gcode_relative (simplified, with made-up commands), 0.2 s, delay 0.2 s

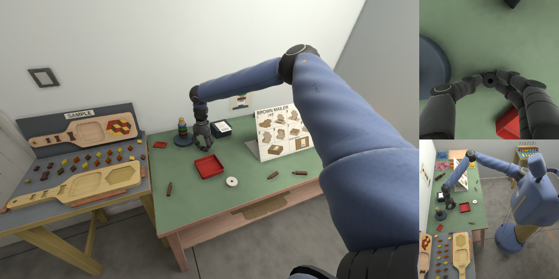R 877 -211 22, 0 0 -100, -72 -69 0, 27, tips 0 -26 177, 15 24 178, -15 24 178. Base. Head -17 39. Camera 140 -31 700, 74 -23 -63, -30 -95 0

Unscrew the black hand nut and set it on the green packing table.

G91 G1 X0.9 Y0.6 Z22.2 A0.1 B0.0 C-0.2 S62.5
M100 (thumb) 0.0 -15.5 0.7
M100 (index) 0.0 15.7 0.1
M100 (middle) 0.0 15.4 0.7
